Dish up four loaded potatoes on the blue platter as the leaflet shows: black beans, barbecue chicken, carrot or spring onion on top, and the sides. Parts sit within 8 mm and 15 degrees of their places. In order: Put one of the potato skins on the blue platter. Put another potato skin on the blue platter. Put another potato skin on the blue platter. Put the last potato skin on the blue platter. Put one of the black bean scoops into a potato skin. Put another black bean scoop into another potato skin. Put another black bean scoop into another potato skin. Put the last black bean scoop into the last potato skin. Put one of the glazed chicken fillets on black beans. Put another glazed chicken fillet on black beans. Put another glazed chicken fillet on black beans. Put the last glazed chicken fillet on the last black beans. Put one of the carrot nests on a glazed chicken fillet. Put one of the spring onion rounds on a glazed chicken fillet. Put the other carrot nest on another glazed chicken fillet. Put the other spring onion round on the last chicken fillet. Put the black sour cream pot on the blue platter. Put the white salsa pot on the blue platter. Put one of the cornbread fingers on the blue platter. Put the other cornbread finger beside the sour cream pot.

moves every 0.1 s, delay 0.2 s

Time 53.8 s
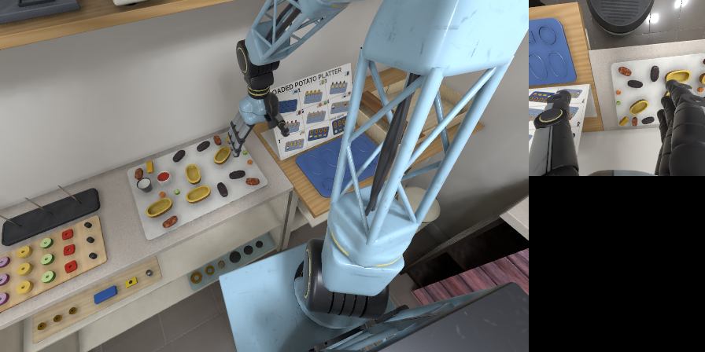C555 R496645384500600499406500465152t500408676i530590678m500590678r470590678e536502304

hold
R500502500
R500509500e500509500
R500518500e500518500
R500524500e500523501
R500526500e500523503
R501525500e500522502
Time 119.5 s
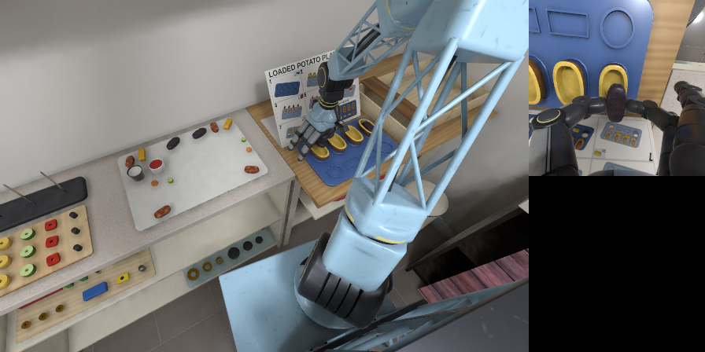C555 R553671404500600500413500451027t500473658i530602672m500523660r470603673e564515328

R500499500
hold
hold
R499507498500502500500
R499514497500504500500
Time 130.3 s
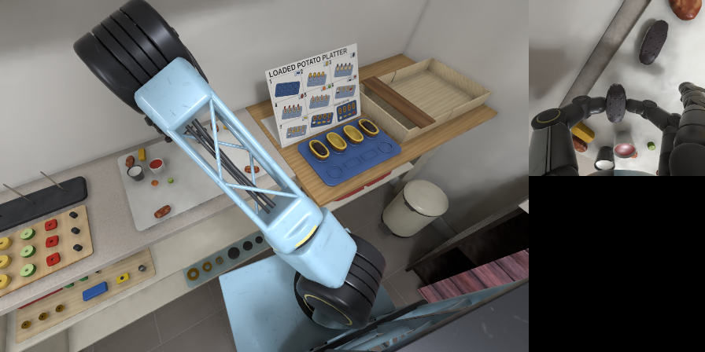C555 R412673415502600504590500456027t500473658i530605671m500523660r470607670e459542326

R556492489499491498500i500498501
R556498489499490498500r500499500
R556500489499490497500t500502499
R557500490499491497500i500501500
R557500490499491498500
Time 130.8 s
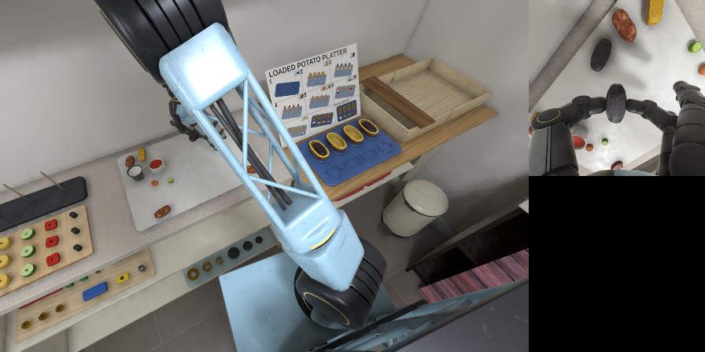C555 R441669409503600504596498472027t500473657i530601673m500523660r470601673e474528323

R557500491499491498500
R557499492500490497500
R557500494500490497500
R557500495499491497500
R558500497499491498500
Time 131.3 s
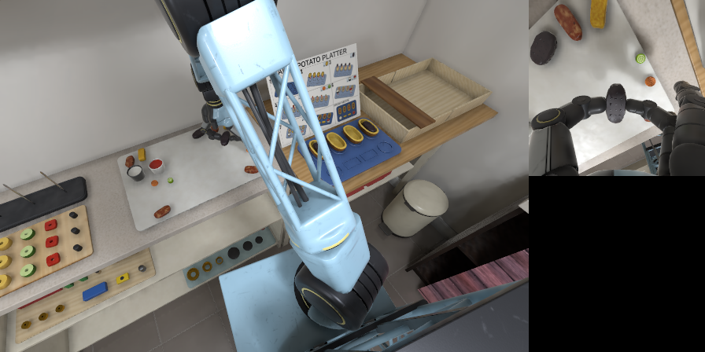C555 R470669405506600504599495489027t500472657i530602673m500523660r470601673e489519321

R557499498500491498500
R557499499500491497500
R557500500500491497500
R557501502500490498500
R558499503500490498500
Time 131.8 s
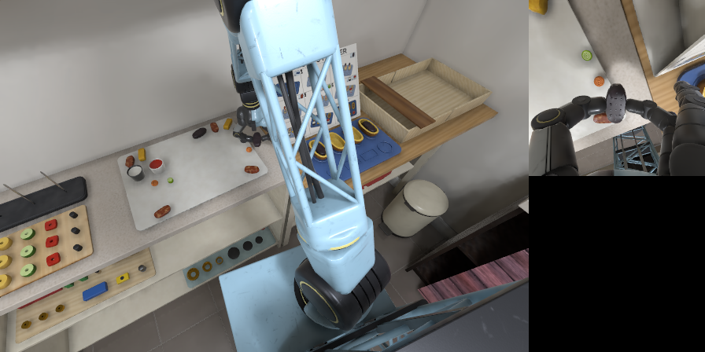C555 R497669404508600505600491504027t500472657i530602673m500523660r470601673e500515322

R558499504500491497500e527495506
R557500506500491497500e526497507
R557500508501491498500e525498508
R557499508501491498500
R557499509501491499500
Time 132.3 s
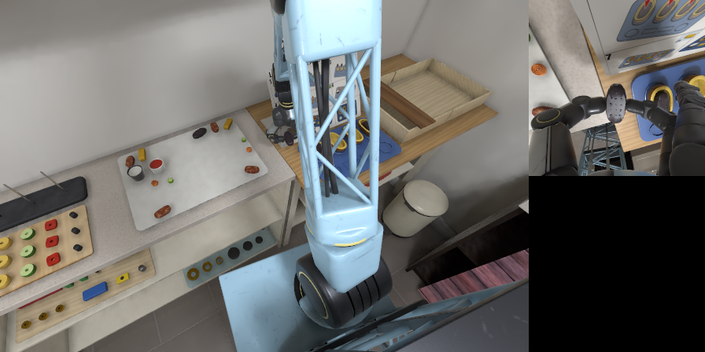C555 R527669406510599507597488522027t500472657i530602673m500523660r470601673e514512325

R557500509500490499500
R558500509500490499500
R556501509500491499500
R550503508500492500500
R541505507500494500500
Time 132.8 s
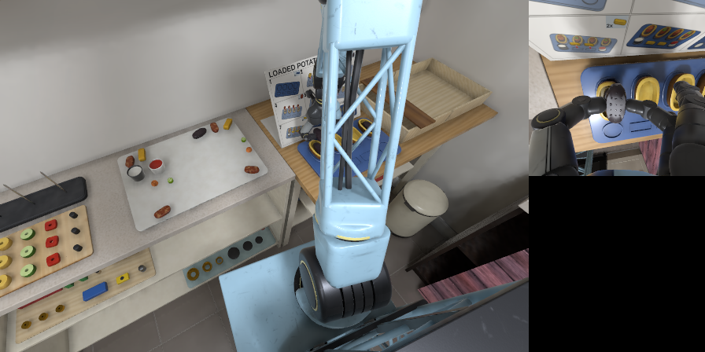C555 R557669410510599509591487539027t500472657i530602673m500523660r470601673e528513330

R529507504501496500500
R518508503501497499500
R509505502
hold
hold
